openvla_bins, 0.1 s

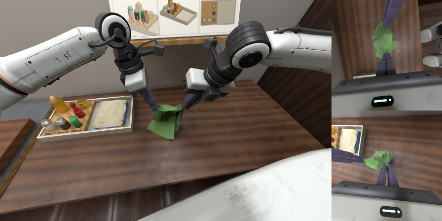R 76 -19 449, -28 38 88, 96 5 28, 7. L -44 -15 451, 27 61 75, 16 74 -65, 2. Base. Head -19 49. Camera 1304, 0 -66 -75

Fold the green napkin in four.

131 120 123 126 127 127 9 131 120 122 128 128 128 9 128 128 128 128 128
